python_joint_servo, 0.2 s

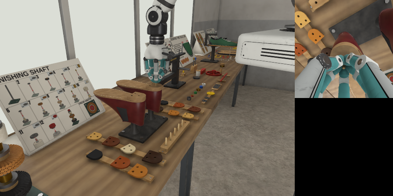R joints -22 36 113 -2 30 -3, 516 178 208, 2 -1 -100, 90 44 1, 2, tips 0 -9 147, 8 -3 147, 6 7 147, -5 8 148, -9 -3 147. Torso joints 836. Camera -109 771 464, 70 -61 -37, -66 -75 -1
arm.servo_j([-0.376, 0.630, 1.964, -0.027, 0.531, -0.052])
arm.gripper.move(0.002)
arm.move_thumb(0.000, -0.009, 0.147)
arm.move_index(0.008, -0.003, 0.147)
arm.move_middle(0.006, 0.007, 0.147)
arm.move_ring(-0.005, 0.008, 0.148)
arm.move_little(-0.009, -0.003, 0.147)
torso.move(0.836)

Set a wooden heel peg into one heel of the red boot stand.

arm.servo_j([-0.376, 0.628, 1.964, -0.026, 0.534, -0.053])
arm.gripper.move(0.000)
arm.move_thumb(0.000, -0.006, 0.145)
arm.move_index(0.004, -0.002, 0.145)
arm.move_middle(0.003, 0.004, 0.145)
arm.move_ring(-0.002, 0.005, 0.146)
arm.move_little(-0.006, -0.002, 0.146)
